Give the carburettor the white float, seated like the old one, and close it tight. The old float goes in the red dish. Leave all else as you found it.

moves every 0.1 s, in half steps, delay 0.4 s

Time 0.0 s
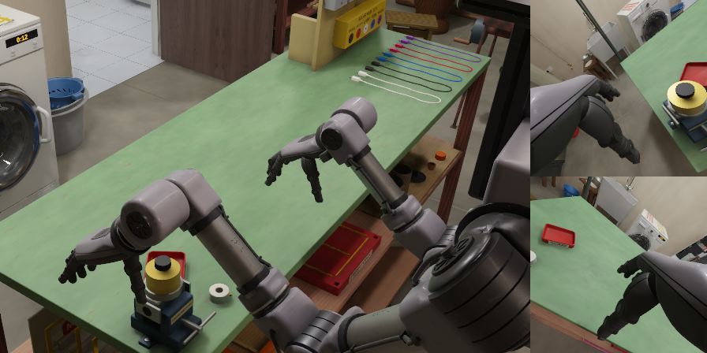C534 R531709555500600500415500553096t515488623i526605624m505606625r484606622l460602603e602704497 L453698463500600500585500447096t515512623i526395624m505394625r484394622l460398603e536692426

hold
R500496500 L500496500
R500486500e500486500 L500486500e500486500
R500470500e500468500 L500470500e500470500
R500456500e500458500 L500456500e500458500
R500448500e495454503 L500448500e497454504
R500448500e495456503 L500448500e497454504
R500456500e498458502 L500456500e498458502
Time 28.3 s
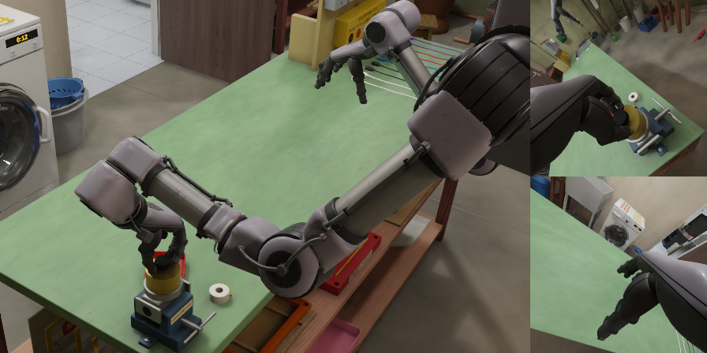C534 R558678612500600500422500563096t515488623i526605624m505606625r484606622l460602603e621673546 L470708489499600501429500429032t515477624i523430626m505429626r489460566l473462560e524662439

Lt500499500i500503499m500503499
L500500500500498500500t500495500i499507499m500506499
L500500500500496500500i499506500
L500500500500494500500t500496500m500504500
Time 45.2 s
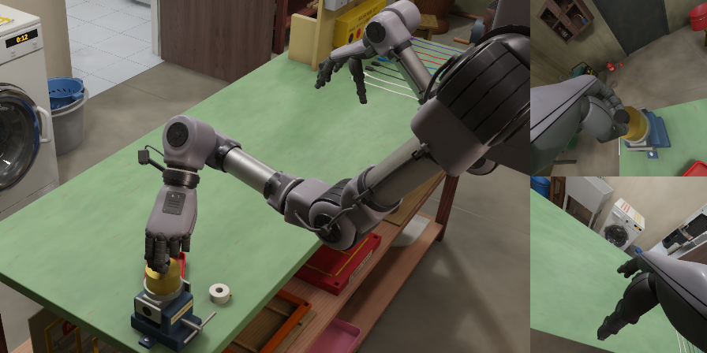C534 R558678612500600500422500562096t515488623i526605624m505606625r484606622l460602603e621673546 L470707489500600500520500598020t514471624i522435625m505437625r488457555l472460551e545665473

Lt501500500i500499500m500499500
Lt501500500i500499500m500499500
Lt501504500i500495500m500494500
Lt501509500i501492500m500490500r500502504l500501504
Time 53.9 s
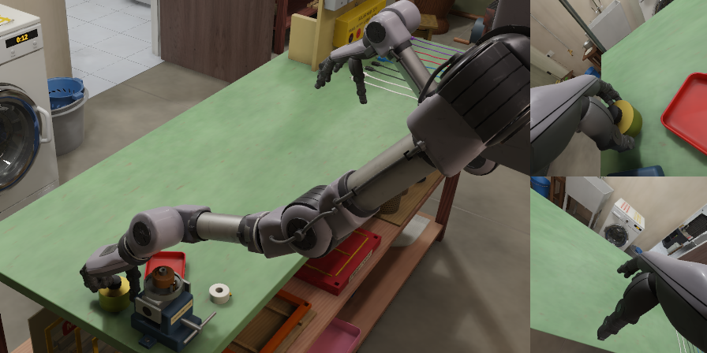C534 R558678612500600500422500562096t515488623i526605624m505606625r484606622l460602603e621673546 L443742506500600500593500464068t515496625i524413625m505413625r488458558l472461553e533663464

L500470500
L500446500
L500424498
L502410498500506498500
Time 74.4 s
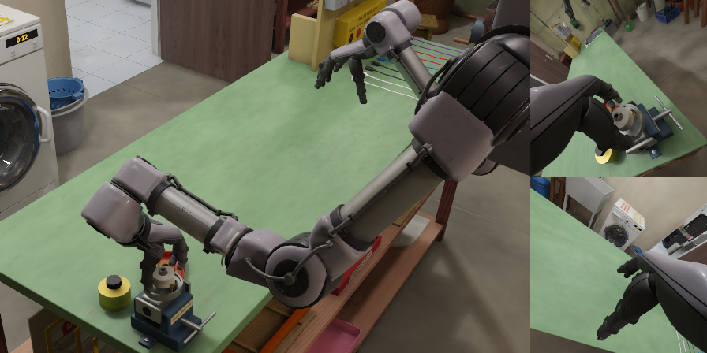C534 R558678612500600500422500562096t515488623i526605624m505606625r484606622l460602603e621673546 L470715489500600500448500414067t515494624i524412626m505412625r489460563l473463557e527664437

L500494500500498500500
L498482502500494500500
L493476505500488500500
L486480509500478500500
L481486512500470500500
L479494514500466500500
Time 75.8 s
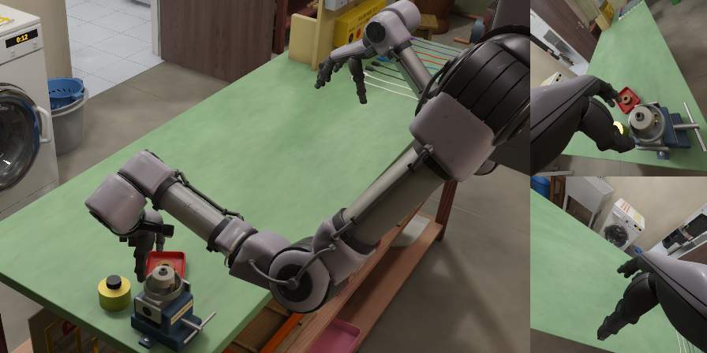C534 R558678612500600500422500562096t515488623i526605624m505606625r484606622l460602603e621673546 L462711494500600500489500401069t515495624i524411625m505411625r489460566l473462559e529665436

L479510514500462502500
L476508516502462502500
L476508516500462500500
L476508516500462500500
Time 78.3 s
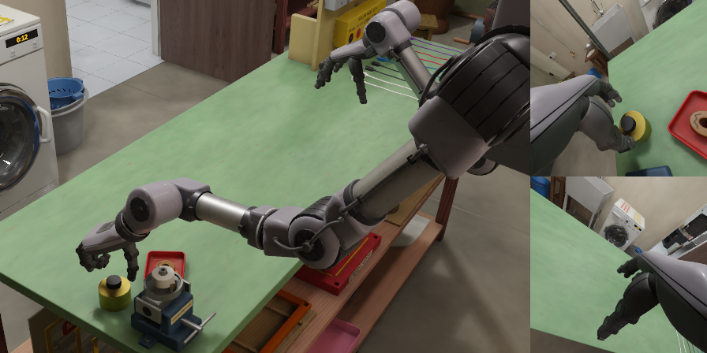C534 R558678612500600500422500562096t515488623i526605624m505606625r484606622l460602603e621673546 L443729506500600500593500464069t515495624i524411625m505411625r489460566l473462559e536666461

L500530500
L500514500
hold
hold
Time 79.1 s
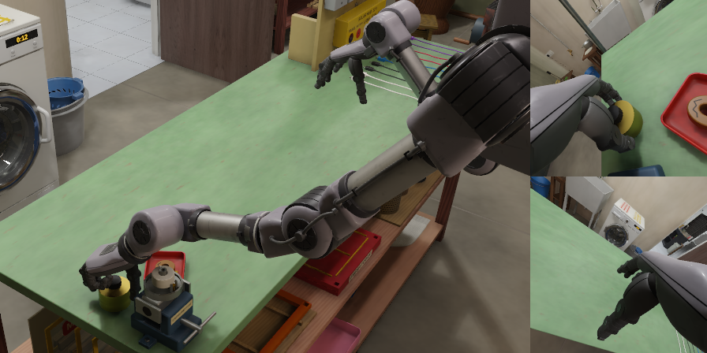C534 R558678612500600500422500562096t515488623i526605624m505606625r484606622l460602603e621673546 L443741506500600500593500464069t515495624i524411625m505411625r489460566l473462559e533663464

Lt500495500i500505500m500505500
Lt500496500i500505500m500505500
Lt500496500i500505500m500505500
Li500501500m500502500
Lt501486499i500505500m500505499r500500498l500500498
Lt501477497i499509499m500509498r500500497
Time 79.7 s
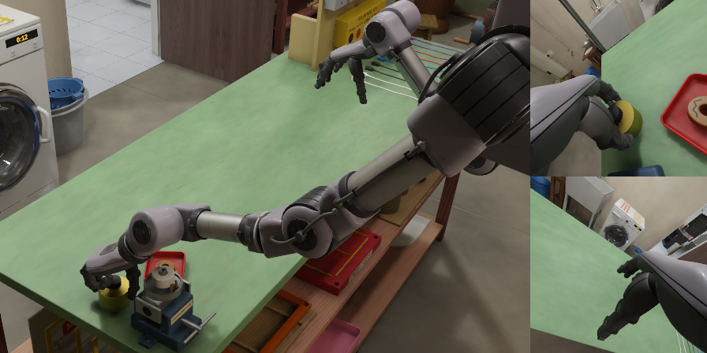C534 R558678612500600500422500562096t515488623i526605624m505606625r484606622l460602603e621673546 L443741506500600500593500464059t515490624i524416625m505416625r489460566l473462559e534663464

Lt501475496i499512499m500511497l500500497
L500498500t501474496i499514499m500514497r500500497
L500484500r500500497l500500498
L500464500t503475495l500500498
L498434500t503474495i499513498r500500497l500500498
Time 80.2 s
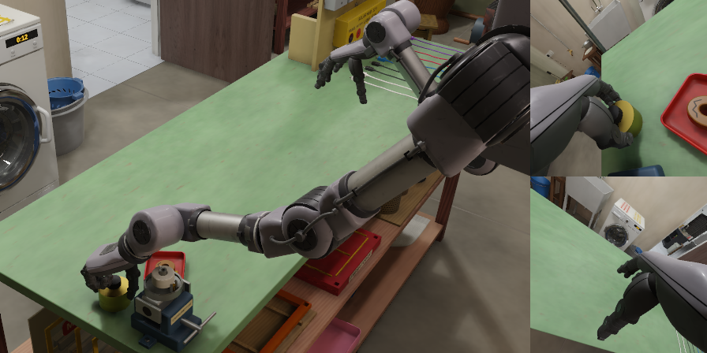C534 R558678612500600500422500562096t515488623i526605624m505606625r484606622l460602603e621673546 L443741506500600500593500464055t515488624i524418625m505418625r489460564l473462557e534663464

L498412500
L500396500500498500500r500499497l500499498
L503396496500494498500
L510414492500482498500
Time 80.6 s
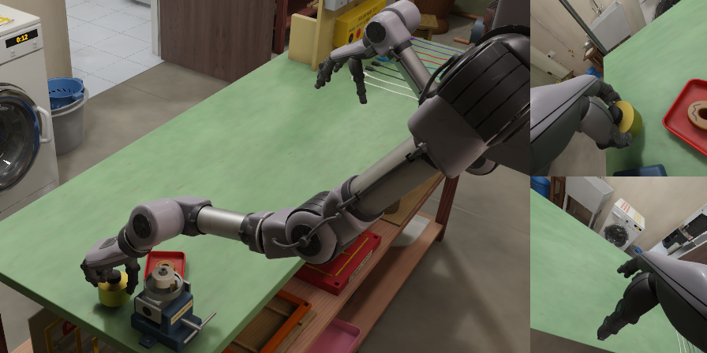C534 R558678612500600500422500562096t515488623i526605624m505606625r484606622l460602603e621673546 L443736506500600500593500464054t514488624i524418626m505418625r489460560l473462555e535664463

L515440489500468500500r500499499l500499498
L521464488500462500500
L521474488500462500500
L519482488498462500500
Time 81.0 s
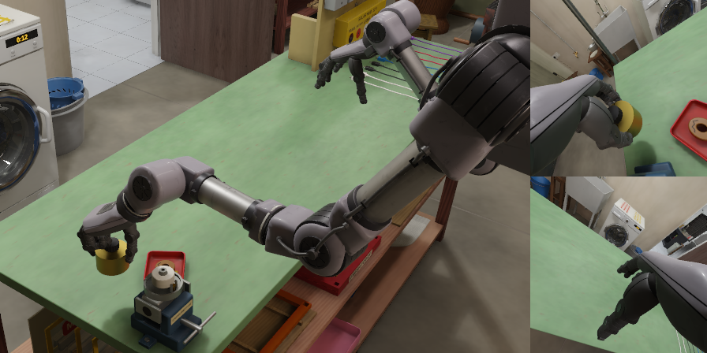C534 R558678612500600500422500562096t515488623i526605624m505606625r484606622l460602603e621672546 L444715505500600500595500468054t515488624i524418625m505418625r488459557l473461553e538667459

L519486488498462500500
L519490488500462500500
L519492488500462500500
L521492488498462500500
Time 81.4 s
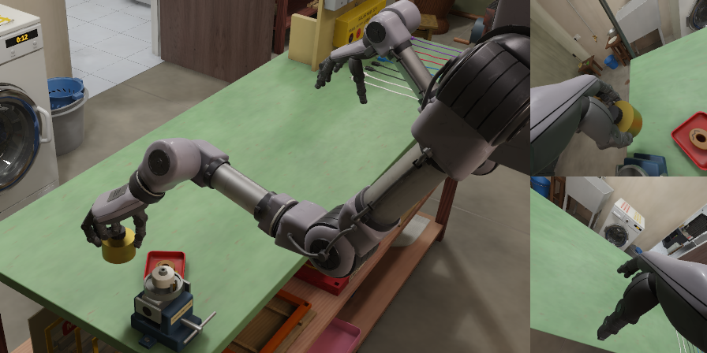C534 R558678612500600500422500562096t515488623i526605624m505606625r484606622l460602603e621673546 L448707503500600500600500494054t515488624i524418625m505418625r488458556l472461551e543669461

L521490488498462500500
L519490488500462500500
L519492488500462498500
L519492488500462498500
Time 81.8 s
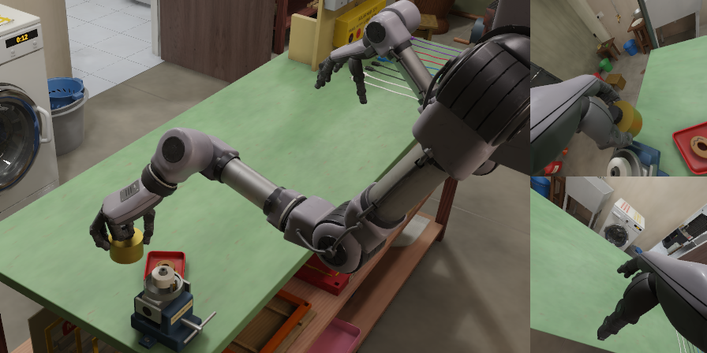C534 R558678612500600500422500562096t515488623i526605624m505606625r484606622l460602603e621673546 L452705500500600500597500522054t515488624i524418625m505418625r488458556l472461551e546669464

L519490488500464500500
L519490488498464500500
L521490488498462500500
L519490488500462500500
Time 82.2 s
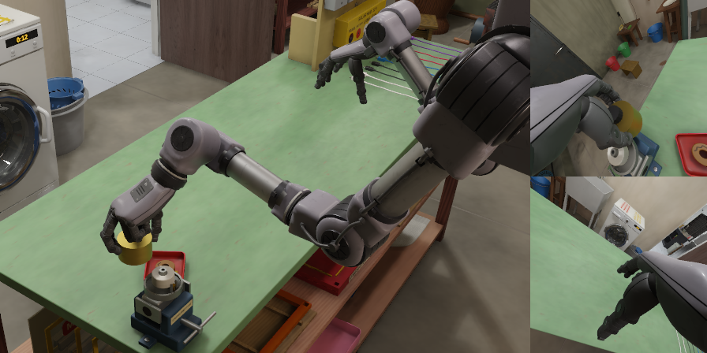C534 R558678612500600500422500562096t515488623i526605624m505606625r484606622l460602603e621673546 L457703497500600500587500549054t515488624i524418625m505418625r488458556l472461551e548668467

L519490486500462500500
L519490486500464500500t504474495r500499499l500499500
L519492488500462498500
L519494488498462498500
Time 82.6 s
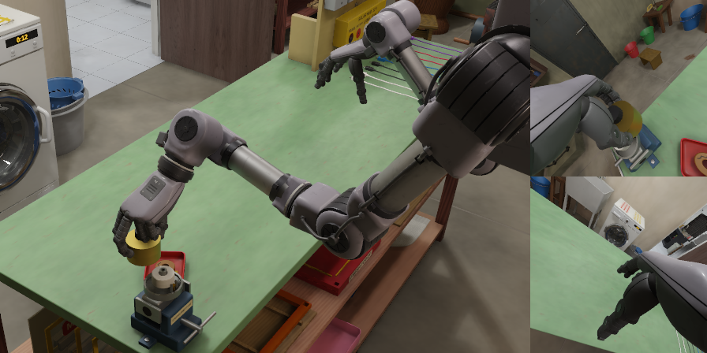C534 R558678612500600500422500562096t515488623i526605624m505606625r484606622l460602603e621673546 L461701495500600500570500571054t515488624i524418625m505418625r488458556l472461551e548667470

L519494488498462500500
L519496488500464500500
L519504488500466500500
L512524490500474500500t501475495
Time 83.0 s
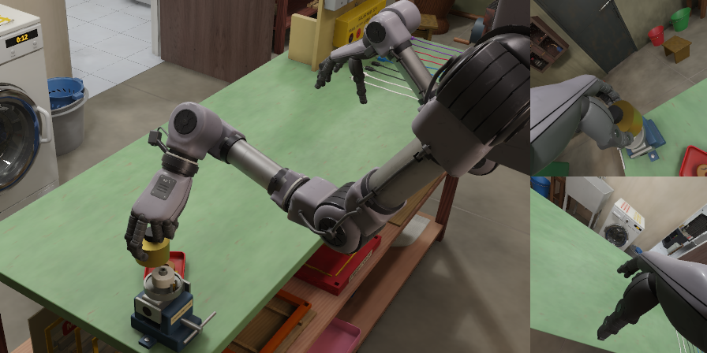C534 R558678612500600500422500562096t515488623i526605624m505606625r484606622l460602603e621673546 L465699492500600501548500588054t516487624i524418625m505418625r488457556l472460551e547666472

L507542495500486498500
L502542498
L500530500
L500516500
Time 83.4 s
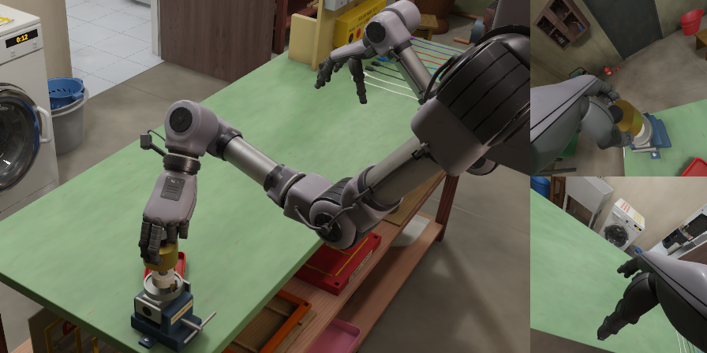C534 R558678612500600500422500562096t515488623i526605624m505606625r484606622l460602603e621673546 L469699490499600500526500597054t516487624i524418625m505418625r488457556l472460551e545665473

hold
L500500500
hold
hold
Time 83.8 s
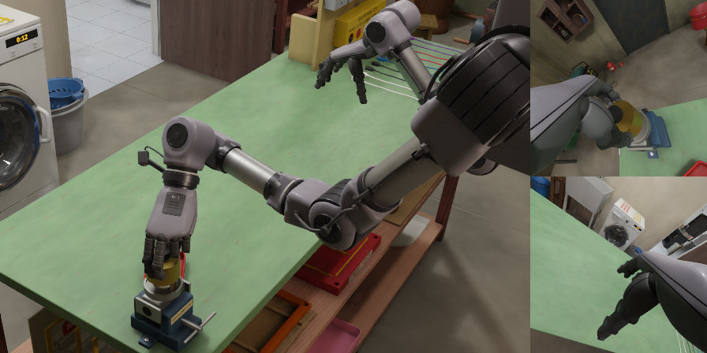C534 R558678612500600500422500562096t515488623i526605624m505606625r484606622l460602603e621673546 L470707489500600500520500598054t516488624i524418625m505418625r488457556l472460551e545665473

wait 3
L500502500
L502506502
L502508500
L500510500
L496510501
L496510501
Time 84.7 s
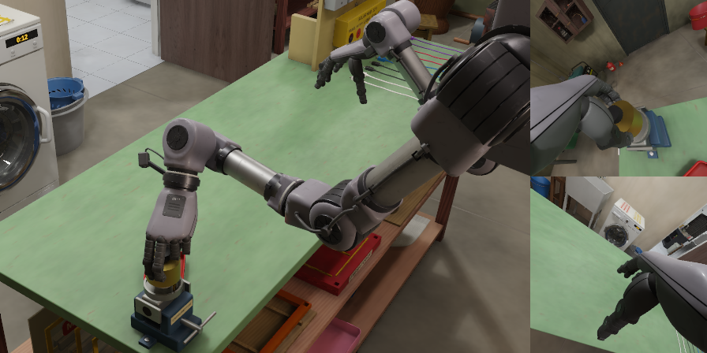C534 R558678612500600500422500562096t515488623i526605624m505606625r484606622l460602603e621673546 L470708489500600500520500598054t516488624i524418625m505418625r488457556l472460551e545665473

L498510502
L502510500
L502506500
hold
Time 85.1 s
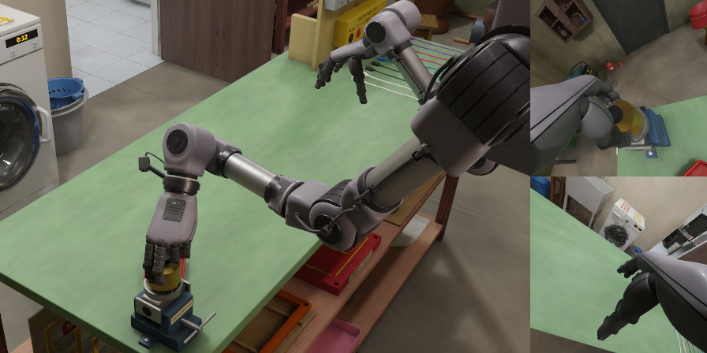C534 R558678612500600500422500562096t515488623i526605624m505606625r484606622l460602603e621673546 L470710489500600500520500598054t516488624i524418625m505418625r488457556l472460551e545665473

L500502500
L500502500
Lt501474496m500513497
hold
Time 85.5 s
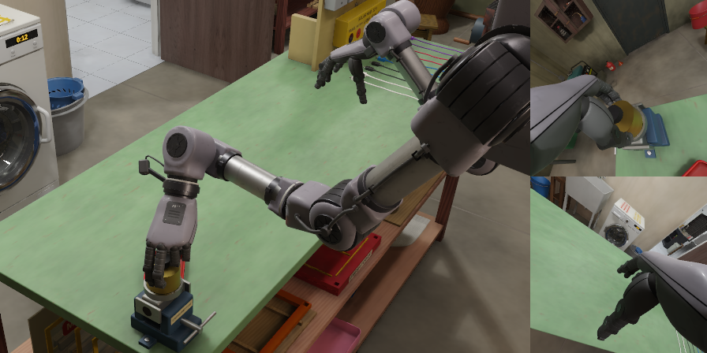C534 R558678612500600500422500562096t515488623i526605624m505606625r484606622l460602603e621673546 L470712489500600500520500598054t515488624i524418625m505418625r488457556l472460551e545665473

hold
L500502500
L500504500
L500504500
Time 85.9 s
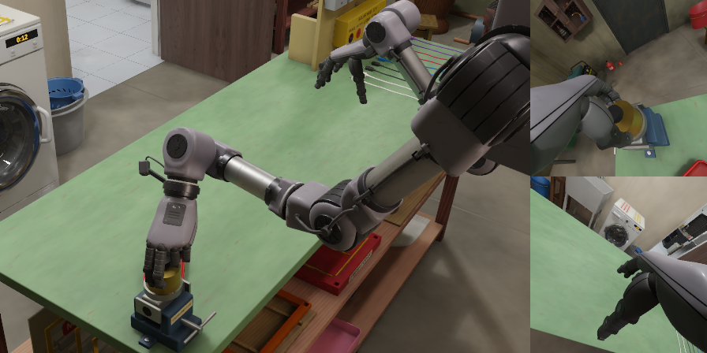C534 R558678612500600500422500562096t515488623i526605624m505606625r484606622l460602603e621673546 L470713489500600500520500598054t515488624i524418625m505418625r488457556l472460551e545665473

L500504500
L500504500
hold
hold
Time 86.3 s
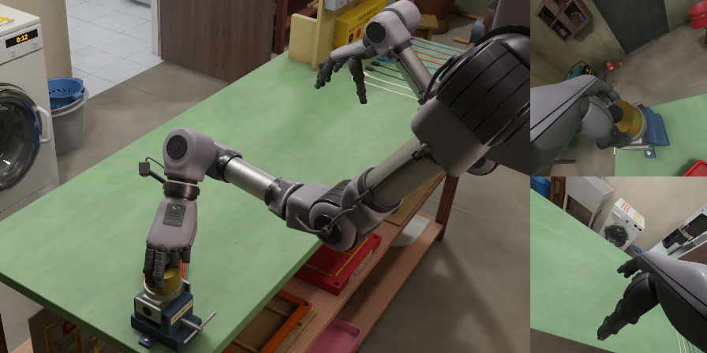C534 R558678612500600500422500562096t515488623i526605624m505606625r484606622l460602603e621673546 L470713489500600500520500598054t514488624i524418625m505418625r488457556l472460551e545665473

Lt501487499i500506500m500507499
Lt501500500i500501500m500501500
Lt500501500i500499500m500499500
Li500499500
Lt499500500i500499500m500499500
Li500499500m500499500
Lt500503500i500496500m500495500
Lt500504500m500496500
Lm500498500r500500501
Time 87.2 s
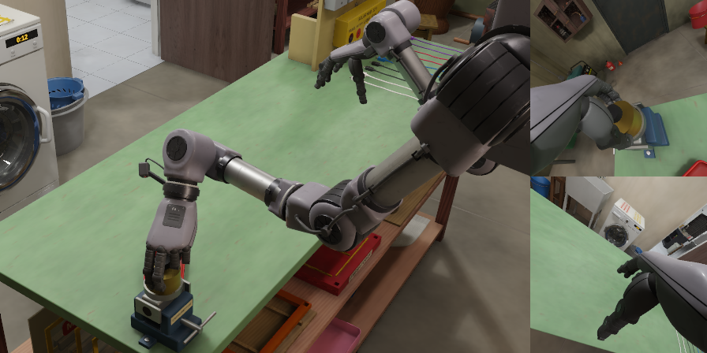C534 R558678612500600500422500562096t515488623i526605624m505606625r484606622l460602603e621673546 L470714489500600500520500598058t514490624i524417625m505417625r488457556l472460551e545665473

Lt501501500i500501500r500502505l500501504
Li500501500m500501500r500503506l501503505
Lt501499500r500502507l501502506
L500492500r500501505l500501504
L500480500r500500504l500500503
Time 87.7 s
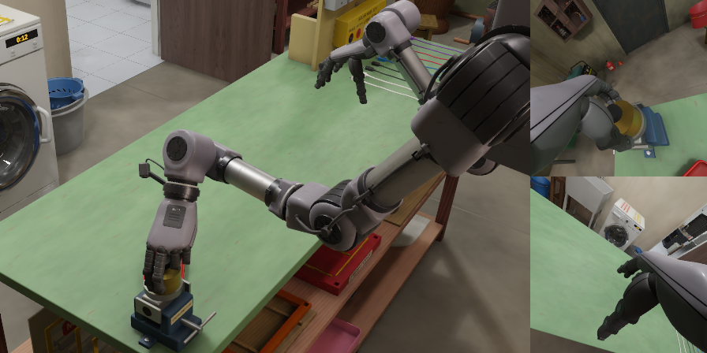C534 R558678612500600500422500562096t515488623i526605624m505606625r484606622l460602603e621673546 L470714489500600500520500598066t514494625i524413625m505413625r488457556l472460551e545665473

L498470500t500499500l500500502
L498468500
L500476498
L500488498
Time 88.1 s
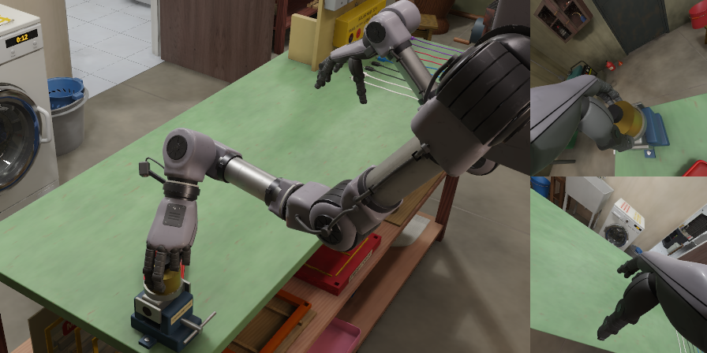C534 R558678612500600500422500562096t515488623i526605624m505606625r484606622l460602603e621673546 L470713489500600500520500598064t515493625i524414625m505414625r489460563l473462557e545665473

L500498500
hold
hold
Lt500497500i500504500m500504500
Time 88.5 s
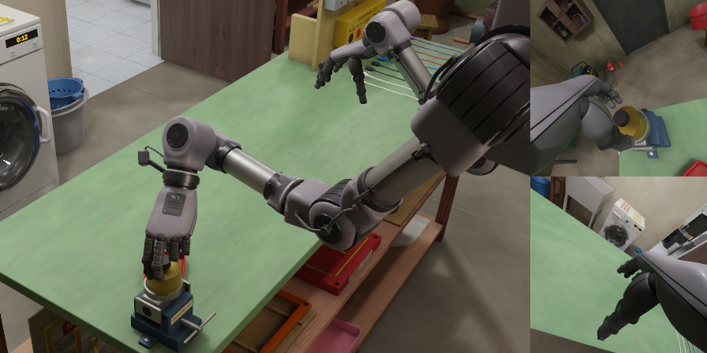C534 R558678612500600500422500562096t515488623i526605624m505606625r484606622l460602603e621673546 L470707489500600500520500598064t515493624i524414625m505414625r489460566l473462559e545665473

Lt500496500i500505500m500505500
Lt500496500i500505500m500505500
Lt500496500i500505500m500505500
Lt500496500i500505500m500505500
Lt500496500i500505500m500505500
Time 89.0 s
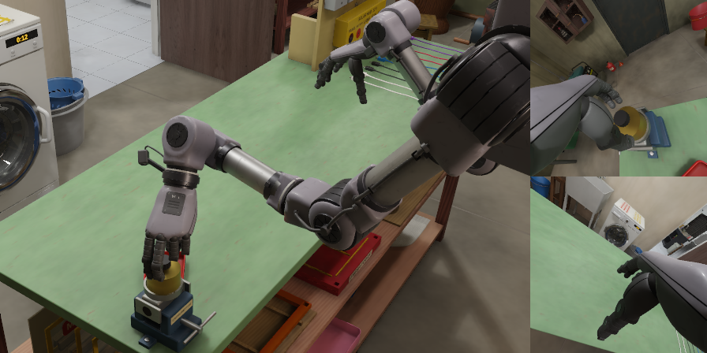C534 R558678612500600500422500562096t515488623i526605624m505606625r484606622l460602603e621673546 L470707489500600500520500598062t515492625i524415625m505415625r489460566l473462559e545665473

Lt500496500i500505500m500505500
Lt500496500i500505500m500505500
Lt500496500i500505500m500505500
Lt500496500i500505500m500505500
